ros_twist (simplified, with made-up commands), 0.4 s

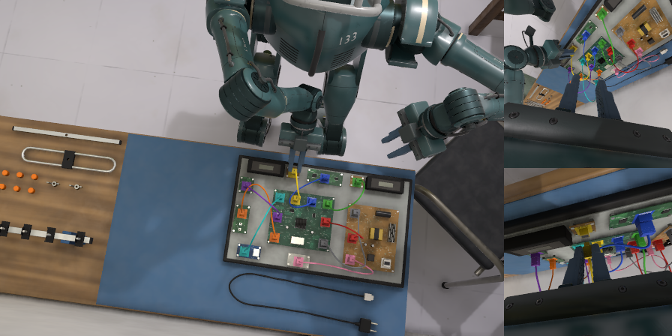R 361 0 70, 70 0 -71, 0 100 0, 13. L 345 190 333, 19 -39 -90, 90 44 -1, 26. Base. Camera 666 -87 1420, -21 -2 -98, -14 99 1

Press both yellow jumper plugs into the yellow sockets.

right_twist: {linear: {x: -0.001, y: -0.001, z: -0.029}, angular: {x: 0.00, y: 0.00, z: 0.00}}
right_gripper: {position: 0.000}
left_twist: {linear: {x: 0.000, y: 0.000, z: 0.000}, angular: {x: 0.00, y: 0.00, z: 0.00}}
left_gripper: {position: 0.026}
cmd_vel: {linear: {x: 0.000, y: 0.000}, angular: {z: 0.000}}
